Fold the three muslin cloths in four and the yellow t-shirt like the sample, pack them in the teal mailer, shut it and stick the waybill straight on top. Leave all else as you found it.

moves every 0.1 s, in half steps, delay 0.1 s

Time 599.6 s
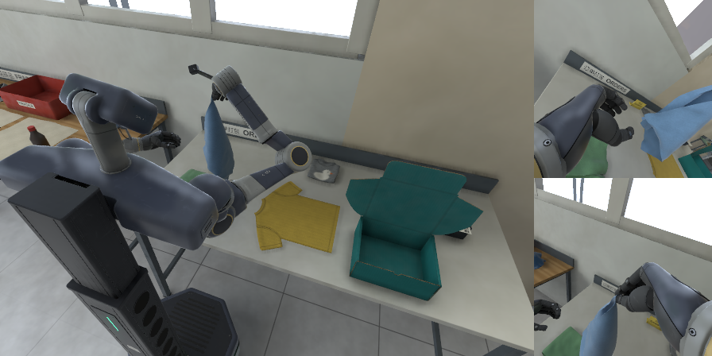C541 R456611491464585537515466593000t514542625i522552626m504548625r488547621l472549610e525627419 L405672501597517481481500402036t515479624i521428625m504428625r488427622l473425609e333703419

hold
hold
hold
hold
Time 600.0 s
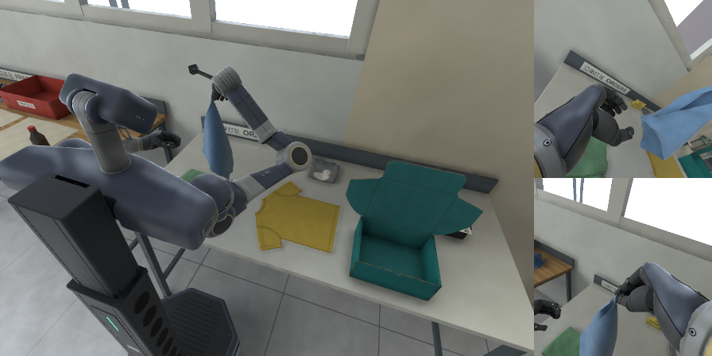C541 R456611491464585537515466593000t514542625i522552626m504548625r488547621l472549610e525627419 L405672501597517481481500402036t515479624i521428625m504428625r488427622l473425609e333703419

hold
hold
hold
hold
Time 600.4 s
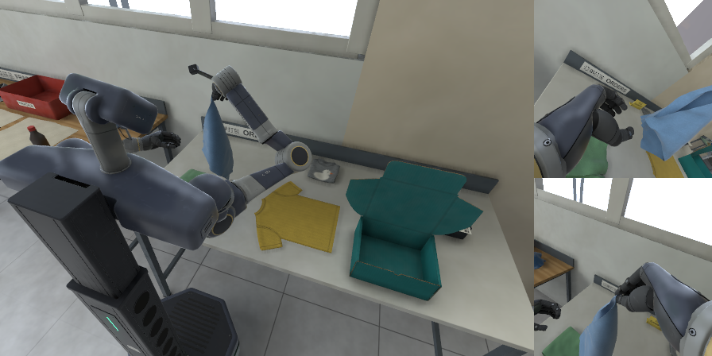C541 R456611491464585537515466593000t514542625i522552626m504548625r488547621l472549610e525627419 L405672501597517481481500402036t515479624i521428625m504428625r488427622l473425609e333703419

hold
hold
hold
hold
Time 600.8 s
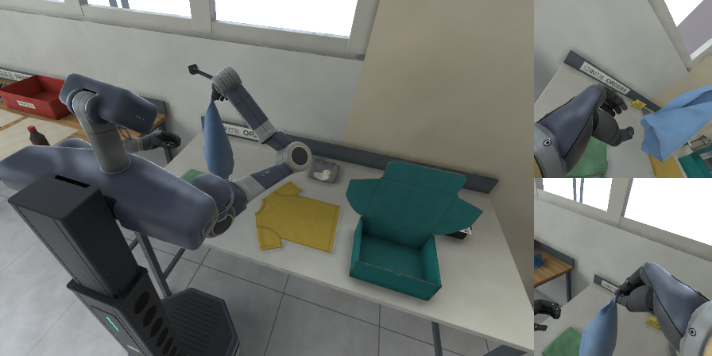C541 R456611491464585537515466593000t514542625i522552626m504548625r488547621l472549610e525627419 L405672501597517481481500402036t515479624i521428625m504428625r488427622l473425609e333703419

hold
hold
hold
hold
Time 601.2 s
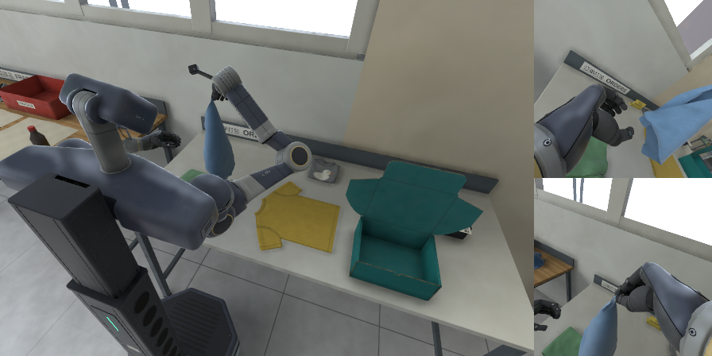C541 R456611491464585537515466593000t514542625i522552626m504548625r488547621l472549610e525627419 L405672501597517481481500402036t515479624i521428625m504428625r488427622l473425609e333703419

hold
hold
hold
hold
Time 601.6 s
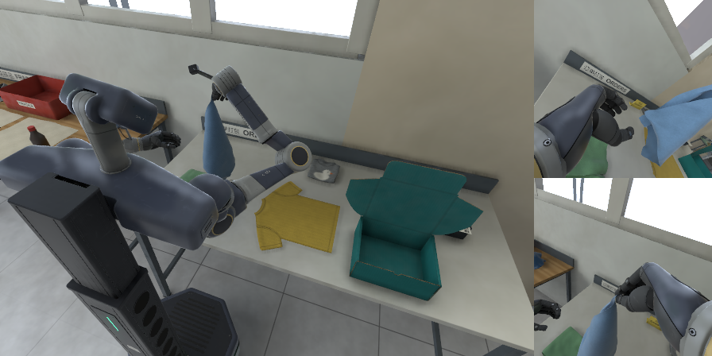C541 R456611491464585537515466593000t514542625i522552626m504548625r488547621l472549610e525627419 L405672501597517481481500402036t515479624i521428625m504428625r488427622l473425609e333703419

hold
hold
R500498498500496500500
R502498498500492500500
R502500500500488500500e503508497
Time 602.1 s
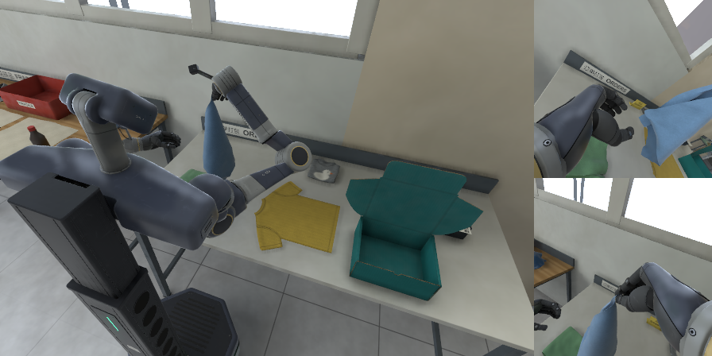C541 R456611491463585537513466593000t514542625i522552626m504548625r488547621l472549610e525627419 L405672501597517481481500402036t515479624i521428625m504428625r488427622l473425609e333703419

R504500501500486500500
R504500501500482500500 L500498498
R504498501500480502500
R504498501500478502500
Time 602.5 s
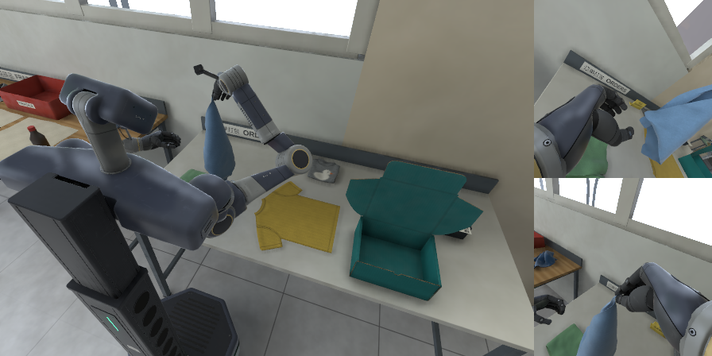C541 R456611492460585532504466594000t514542625i522552626m504548625r488547621l472549610e525630418 L405672501597517481481500402036t515479624i521428625m504428625r488427622l473425609e333703419

R502498502500478500500
R502500502500478500500
R504500501500478500500
R504498501500478500500
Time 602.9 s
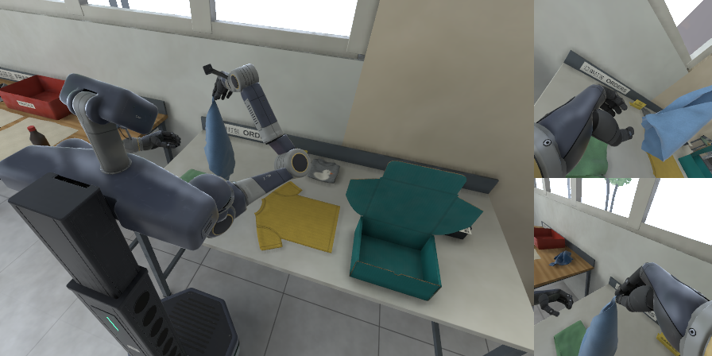C541 R457611492454585525488466593000t514542625i522551626m504548625r488547621l472549610e525634420 L405672501597517481481500402036t515479624i521428625m504428625r488427622l473425609e333703419

R502498502500478500500
R502500502500478500500
R504500501500480500500
R504498501500480500500
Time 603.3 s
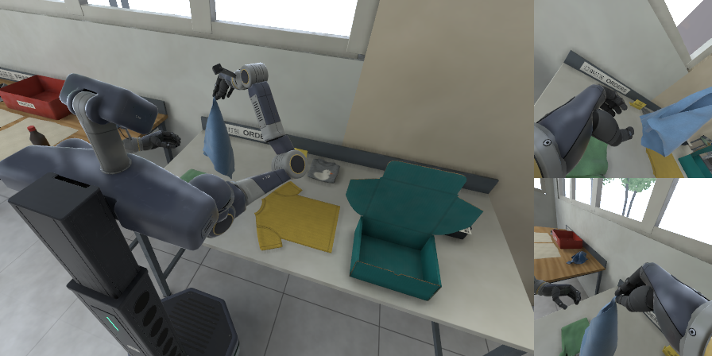C541 R457611493450585516471466590000t514542625i522551626m504548625r488547621l472549610e522637423 L405672501597517481481500402036t515479624i521428625m504428625r488427622l473425609e333703419

R502498502500478500500
R502498502500478500500e488498511
R502500502500478500500
R502498502500478500500
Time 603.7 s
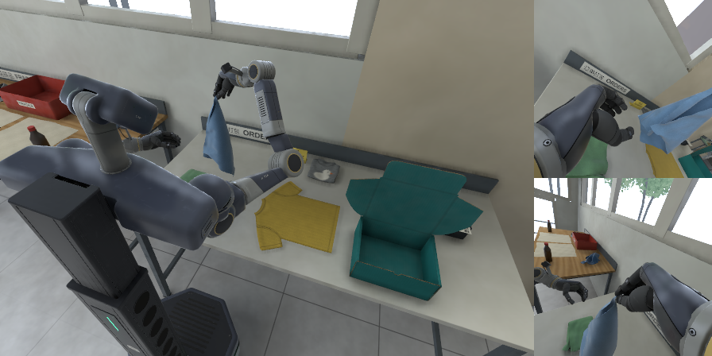C541 R458611494449585508458466584000t514542625i522551626m504548625r488547621l472549610e520637425 L405672501597517481481500402036t515479624i521428625m504428625r488427622l473425609e333703419

R502498500500478500500
R502498502502478500500
R502498502502478500500
R502498502500478500500
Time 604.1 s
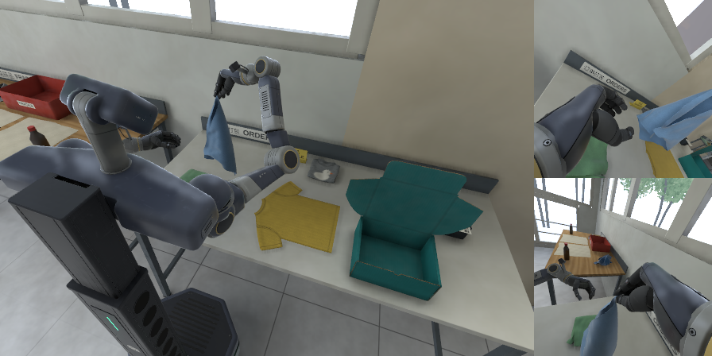C541 R459611494448585499443466575000t514542625i522551626m504548625r488547621l472549610e515635429 L405672501597517481481500402036t515479624i521428625m504428625r488427622l473425609e333703419

R502500502500480500500
R502500502500480500500
R502498500500478500500
R502498500500478500500
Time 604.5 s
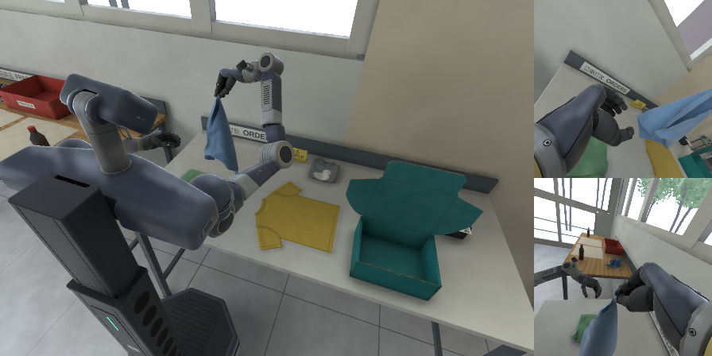C541 R459611495449585492433466566000t514542625i522551626m504548625r488547621l472549610e512633432 L405672501597517481481500402036t515479624i521428625m504428625r488427622l473425609e333703419

R502500502500478500500
R502500502500480500500
R502498500500484500500
R502498498500488500500
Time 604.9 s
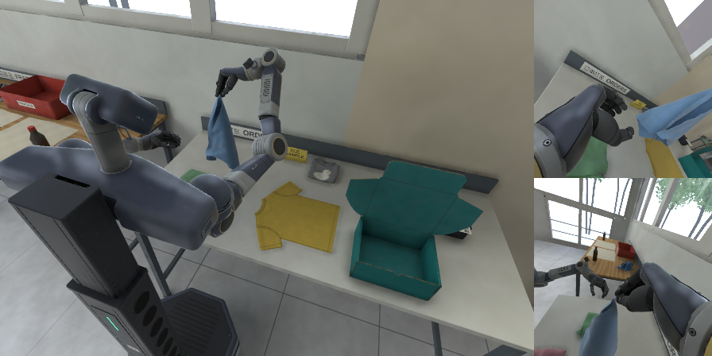C541 R460611496451585482422466553000t514542625i522551626m504548625r488547621l472549610e505627435 L405672501597517481481500402036t515479624i521428625m504428625r488427622l473425609e333703419

R502498498500492500500
R502500498500496500500
hold
hold
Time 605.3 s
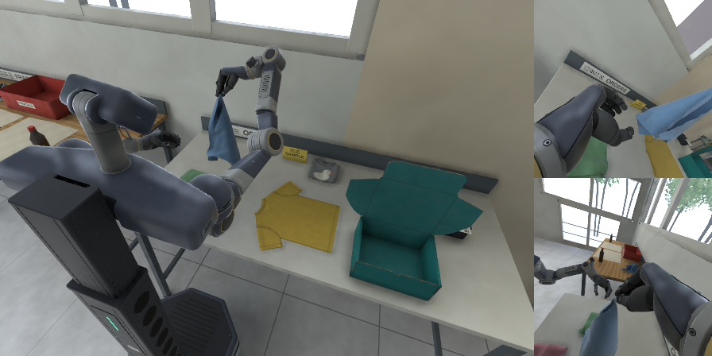C541 R460611496451585480420466549000t513542625i522551626m504548625r488547621l472549610e503625436 L405672501597517481481500402036t515479624i521428625m504428625r488427622l473425609e333703419

hold
hold
hold
hold
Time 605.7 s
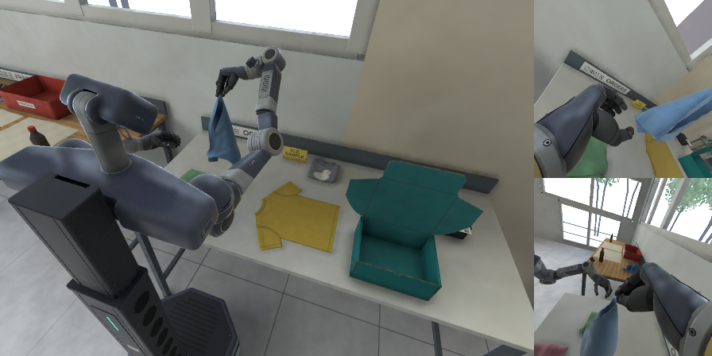C541 R460611496451585480420466549000t513542625i522551626m504548625r488547621l472549610e503625436 L405672501597517481481500402036t515479624i521428625m504428625r488427622l473425609e333703419

hold
hold
hold
hold
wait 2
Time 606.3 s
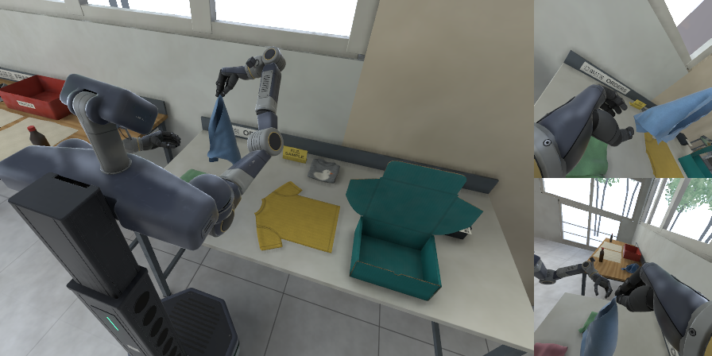C541 R460611496451585480420466549000t513542625i522551626m504548625r488547621l472549610e503625436 L405672501597517481481500402036t515479624i521428625m504428625r488427622l473425609e333703419

hold
hold
hold
hold
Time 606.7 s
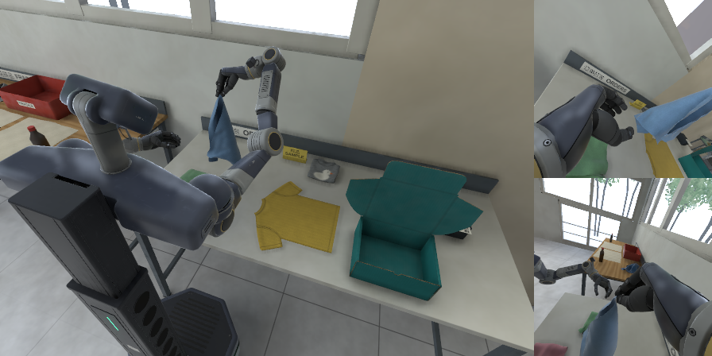C541 R460611496451585480420466549000t513542625i522551626m504548625r488547621l472549610e503625436 L405672501597517481481500402036t515479624i521428625m504428625r488427622l473425609e333703419

hold
hold
hold
hold
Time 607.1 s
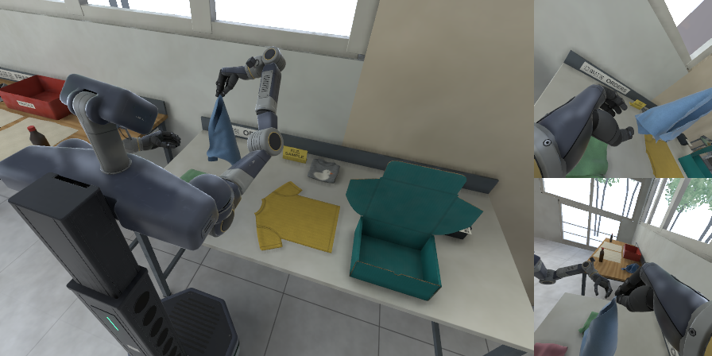C541 R460611496451585480420466549000t513542625i522551626m504548625r488547621l472549610e503625436 L405672501597517481481500402036t515479624i521428625m504428625r488427622l473425609e333703419

hold
hold
hold
hold
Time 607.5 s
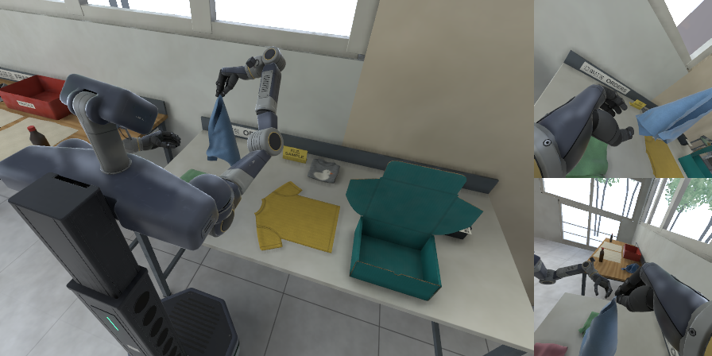C541 R460611496451585480420466549000t513542625i522551626m504548625r488547621l472549610e503625436 L405672501597517481481500402036t515479624i521428625m504428625r488427622l473425609e333703419

hold
hold
hold
hold
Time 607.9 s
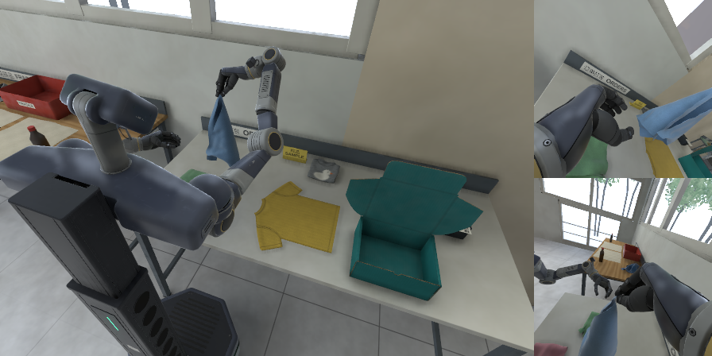C541 R460611496451585480420466549000t513542625i522551626m504548625r488547621l472549610e503625436 L405672501597517481481500402036t515479624i521428625m504428625r488427622l473425609e333703419

hold
hold
hold
hold
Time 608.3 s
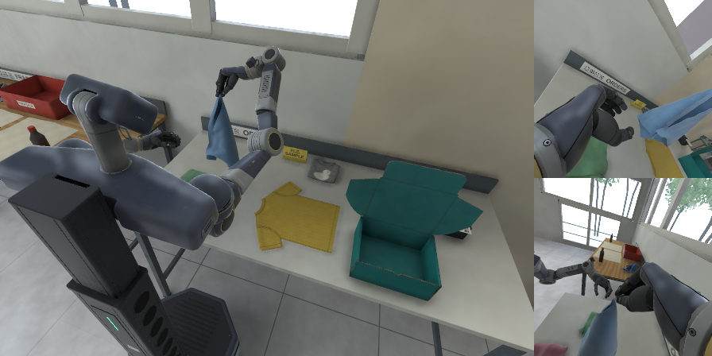C541 R460611496451585480420466549000t513542625i522551626m504548625r488547621l472549610e503625436 L405672501597517481481500402036t515479624i521428625m504428625r488427622l473425609e333703419

hold
hold
hold
hold
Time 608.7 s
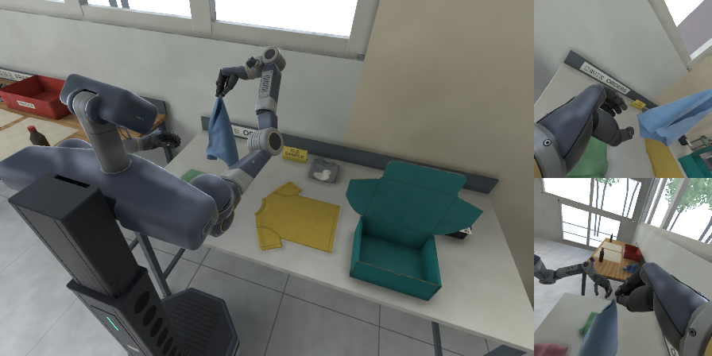C541 R460611496451585480420466549000t513542625i522551626m504548625r488547621l472549610e503625436 L405672501597517481481500402036t515479624i521428625m504428625r488427622l473425609e333703419

hold
hold
hold
hold
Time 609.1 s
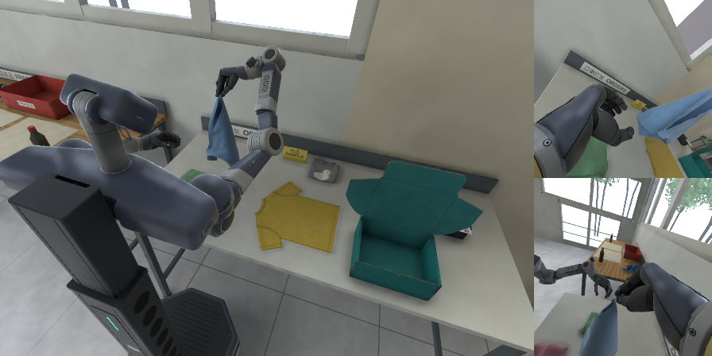C541 R460611496451585480420466549000t513542625i522551626m504548625r488547621l472549610e503625436 L405672501597517481481500402036t515479624i521428625m504428625r488427622l473425609e333703419

hold
hold
hold
hold
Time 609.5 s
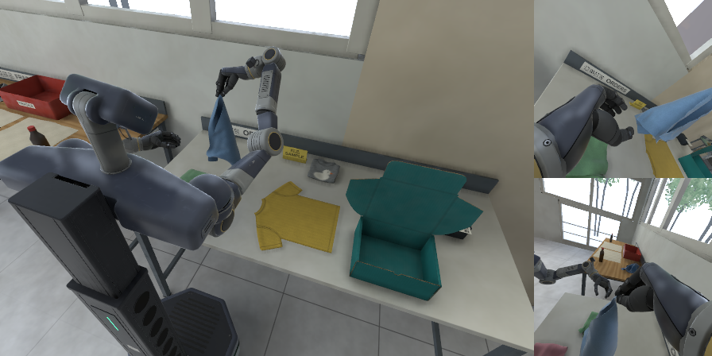C541 R460611496451585480420466549000t513542625i522551626m504548625r488547621l472549610e503625436 L405672501597517481481500402036t515479624i521428625m504428625r488427622l473425609e333703419

hold
hold
hold
hold
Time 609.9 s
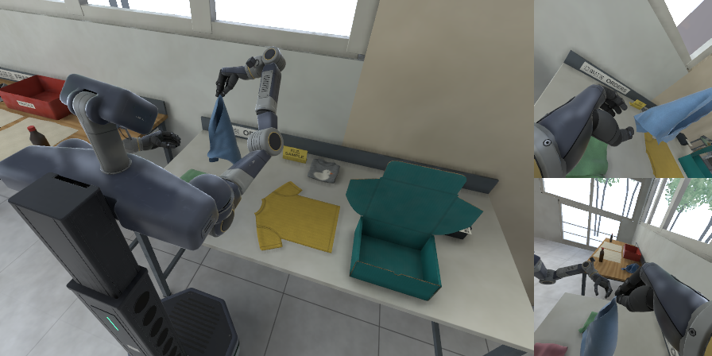C541 R460611496451585480420466549000t513542625i522551626m504548625r488547621l472549610e503625436 L405672501597517481481500402036t515479624i521428625m504428625r488427622l473425609e333703419

hold
hold
hold
hold
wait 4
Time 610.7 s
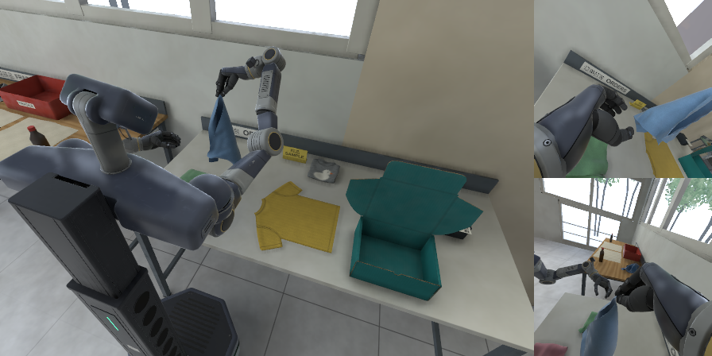C541 R460611496451585480420466549000t513542625i522551626m504548625r488547621l472549610e503625436 L405672501597517481481500402036t515479624i521428625m504428625r488427622l473425609e333703419

hold
hold
hold
hold
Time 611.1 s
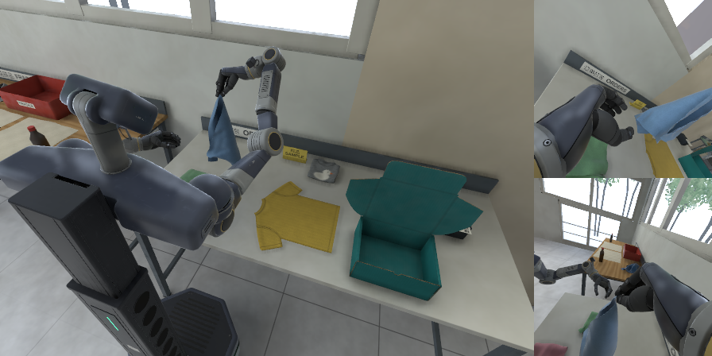C541 R460611496451585480420466549000t513542625i522551626m504548625r488547621l472549610e503625436 L405672501597517481481500402036t515479624i521428625m504428625r488427622l473425609e333703419

hold
hold
hold
hold
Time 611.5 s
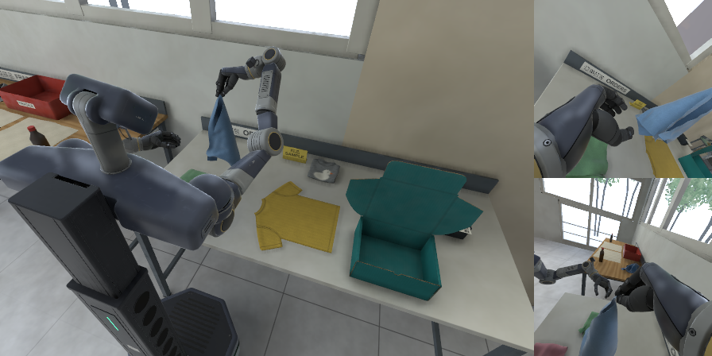C541 R460611496451585480420466549000t513542625i522551626m504548625r488547621l472549610e503625436 L405672501597517481481500402036t515479624i521428625m504428625r488427622l473425609e333703419

hold
hold
hold
hold
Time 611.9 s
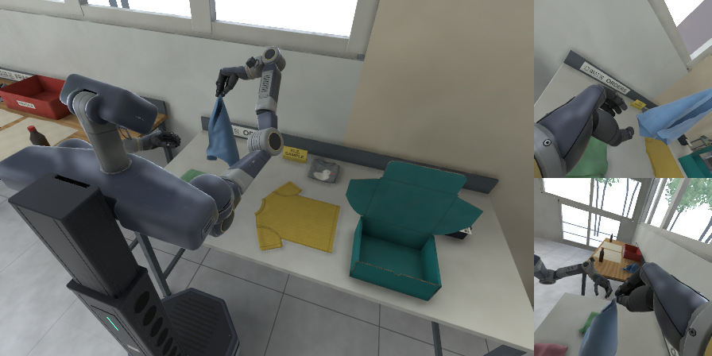C541 R460611496451585480420466549000t513542625i522551626m504548625r488547621l472549610e503625436 L405672501597517481481500402036t515479624i521428625m504428625r488427622l473425609e333703419

hold
hold
hold
hold
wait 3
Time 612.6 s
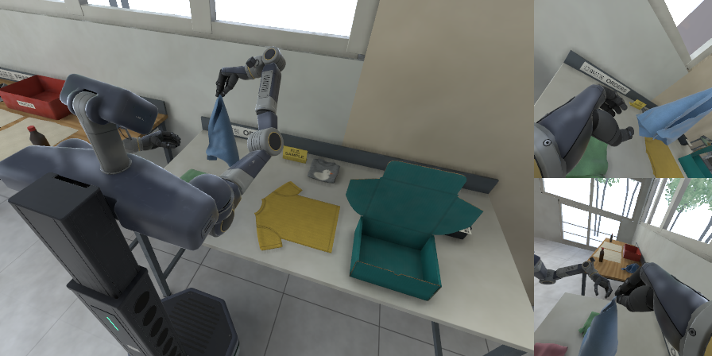C541 R460611496451585480420466549000t513542625i522551626m504548625r488547621l472549610e503625436 L405672501597517481481500402036t515479624i521428625m504428625r488427622l473425609e333703419

hold
hold
hold
hold
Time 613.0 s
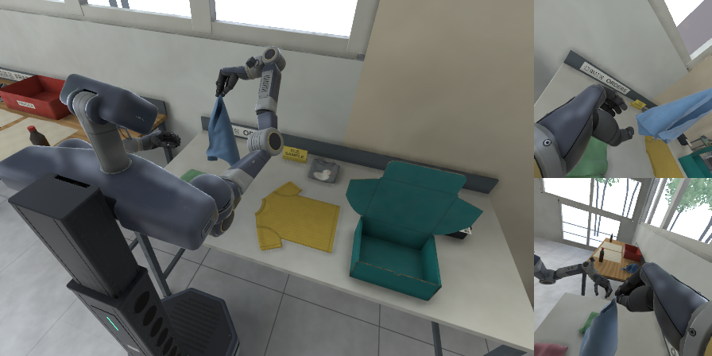C541 R460611496451585480420466549000t513542625i522551626m504548625r488547621l472549610e503625436 L405672501597517481481500402036t515479624i521428625m504428625r488427622l473425609e333703419

hold
hold
hold
hold
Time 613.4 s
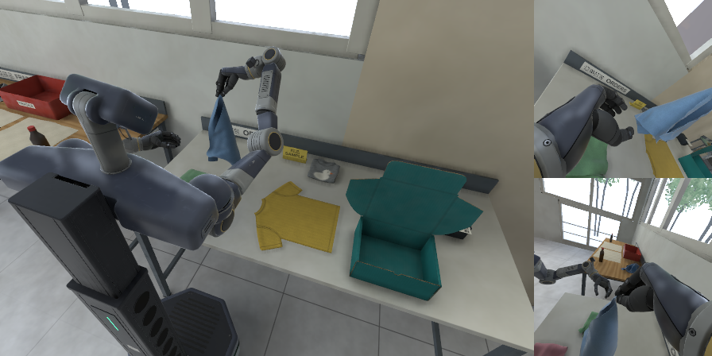C541 R460611496451585480420466549000t513542625i522551626m504548625r488547621l472549610e503625436 L405672501597517481481500402036t515479624i521428625m504428625r488427622l473425609e333703419

hold
hold
hold
hold
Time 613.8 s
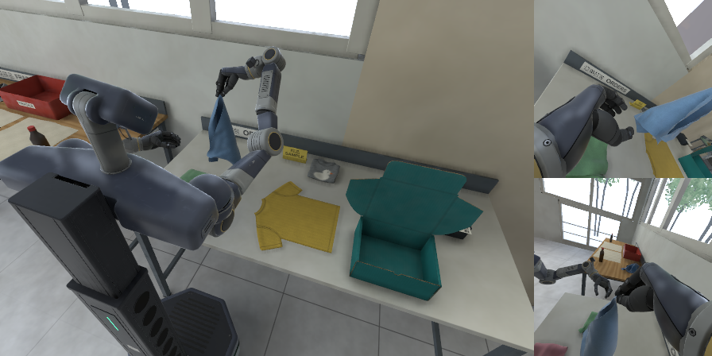C541 R460611496451585480420466549000t513542625i522551626m504548625r488547621l472549610e503625436 L405672501597517481481500402036t515479624i521428625m504428625r488427622l473425609e333703419

hold
hold
hold
hold
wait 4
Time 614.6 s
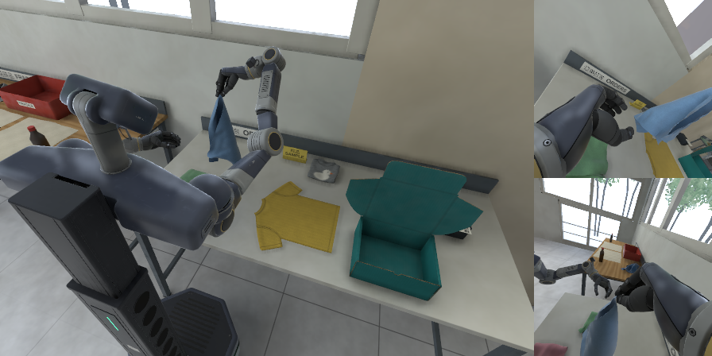C541 R460611496451585480420466549000t513542625i522551626m504548625r488547621l472549610e503625436 L405672501597517481481500402036t515479624i521428625m504428625r488427622l473425609e333703419

hold
hold
hold
hold
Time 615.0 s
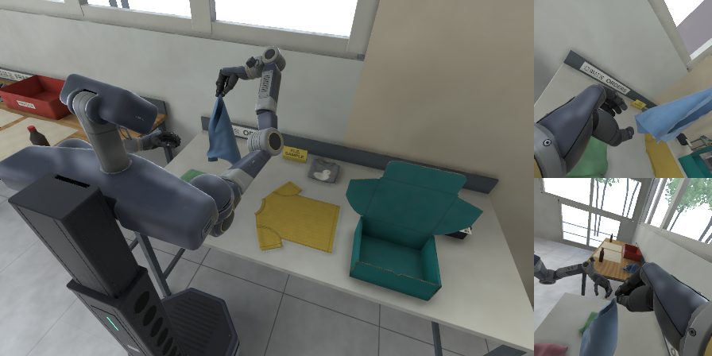C541 R460611496451585480420466549000t513542625i522551626m504548625r488547621l472549610e503625436 L405672501597517481481500402036t515479624i521428625m504428625r488427622l473425609e333703419

hold
hold
hold
hold
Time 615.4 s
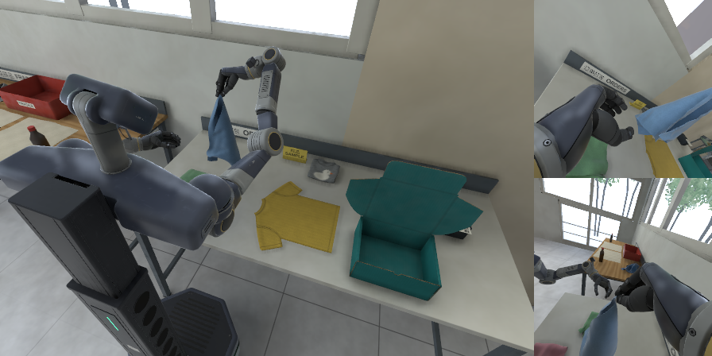C541 R460611496451585480420466549000t513542625i522551626m504548625r488547621l472549610e503625436 L405672501597517481481500402036t515479624i521428625m504428625r488427622l473425609e333703419

hold
hold
hold
hold
